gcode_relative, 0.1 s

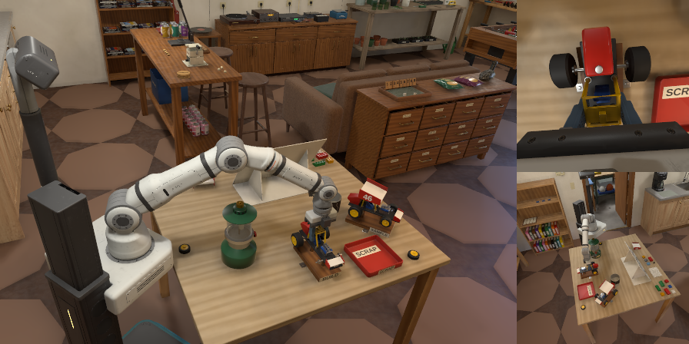R 523 -510 119, 1 0 -100, 84 -55 1, 44. Base. Camera -616 -899 1148, 73 43 -54, 53 -85 5

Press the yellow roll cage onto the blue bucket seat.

G91 G1 X-0.9 Y-0.4 Z-4.1 A0.0 B0.0 C0.0 S34.3
